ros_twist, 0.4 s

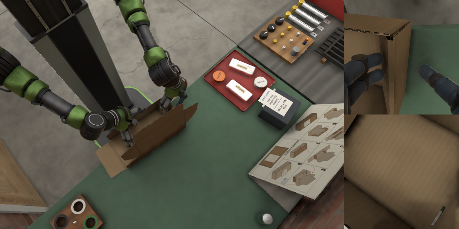R 342 -25 24, 38 31 -87, 50 -86 -9, 126, tips 0 -85 139, 12 84 141, -12 84 140. L 373 131 45, 10 -29 -95, 17 95 -27, 42, tips 0 30 145, 12 -30 147, -12 -29 146. Base. Camera 702 -136 989, -30 24 -92, 69 72 -4

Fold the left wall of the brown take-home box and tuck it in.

right_twist: {linear: {x: 0.003, y: 0.001, z: -0.001}, angular: {x: 0.00, y: 0.00, z: 0.00}}
right_gripper: {position: 0.126}
right_thumb: {thumb_x: 0.000, thumb_y: 0.000, thumb_z: 0.000}
right_index: {index_x: 0.000, index_y: 0.000, index_z: 0.000}
right_middle: {middle_x: 0.000, middle_y: 0.000, middle_z: 0.000}
left_twist: {linear: {x: -0.001, y: 0.001, z: -0.003}, angular: {x: 0.00, y: 0.00, z: 0.00}}
left_gripper: {position: 0.041}
left_thumb: {thumb_x: 0.000, thumb_y: 0.000, thumb_z: 0.000}
left_index: {index_x: 0.000, index_y: 0.002, index_z: -0.002}
left_middle: {middle_x: 0.000, middle_y: 0.000, middle_z: 0.000}
cmd_vel: {linear: {x: 0.000, y: 0.000}, angular: {z: 0.000}}
